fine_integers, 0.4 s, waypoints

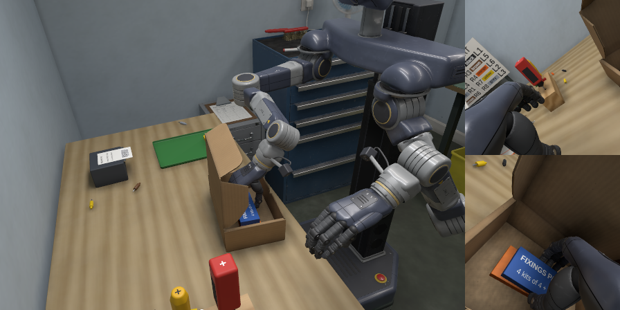R 506 156 835, 0 0 -100, 99 -12 0, 51, tips 14 14 124, 21 80 125, 4 80 125, -12 80 122, -27 76 109. L 433 450 952, 34 0 -94, -94 0 -34, 75, tips 15 -2 124, 21 -92 125, 4 -92 125, -12 -93 122, -27 -94 108. Base. Camera 751 837 1480, -25 -80 -54, -94 34 -6
50635,15595,83510,-23511,-20825,-56,5085,1442,1385,12426,2125,7976,12523,396,7964,12519,-1242,7961,12186,-2730,7582,10935,43316,44954,95183,-20380,20308,-3540,7473,1527,-226,12419,2102,-9175,12542,430,-9224,12546,-1241,-9278,12177,-2749,-9365,10758,0,0,0

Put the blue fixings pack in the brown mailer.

50634,15496,83303,-23498,-20836,-29,6467,1433,408,12436,2128,8836,12541,392,8825,12535,-1242,8802,12190,-2727,8835,10938,43335,44968,95180,-20369,20301,-3536,7439,1540,-198,12417,2097,-9152,12534,431,-9220,12551,-1243,-9223,12179,-2745,-9363,10781,-17,17,1
